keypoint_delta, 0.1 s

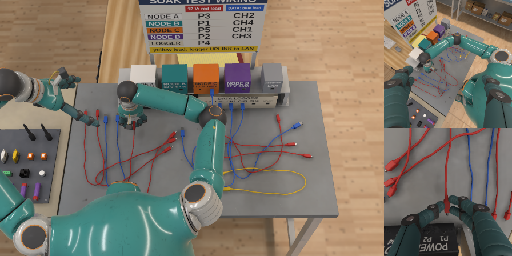R -251 1499 890, -5 100 5, -100 -5 -4, 6, tips 0 -14 145, 12 9 147, -12 9 146. L -308 1019 676, 55 78 30, 48 0 -88, 126, tips 0 75 145, 12 -74 147, -12 -74 147. Base. Camera 2433, -2 86 50, 100 2 0

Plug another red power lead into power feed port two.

R519495511495500499506500500t500525487i500479489m500482491 L500500500 B500500500
